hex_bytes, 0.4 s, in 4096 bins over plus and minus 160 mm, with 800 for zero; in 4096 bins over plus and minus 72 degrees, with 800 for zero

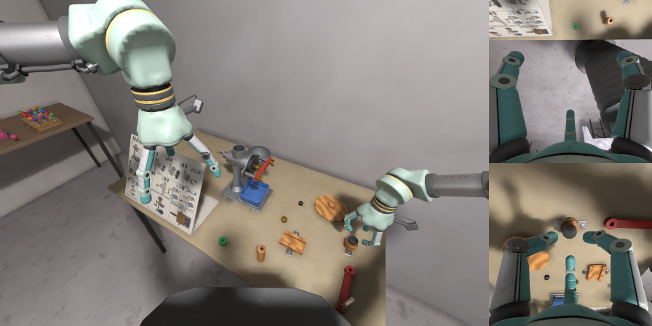R 400 589 323, 0 100 0, -87 0 -49, 46, tips 0 -31 147, 27 15 146, -27 16 147. L -143 268 289, 0 100 0, 100 0 -1, 142, tips 0 82 147, 71 -41 147, -71 -41 147. Base. Camera 1468, 0 65 76, 100 0 0

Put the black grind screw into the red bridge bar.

7F27FC920800800800ADA800800800800800800800800800800800800800800800000800800800800800800800800800800800800
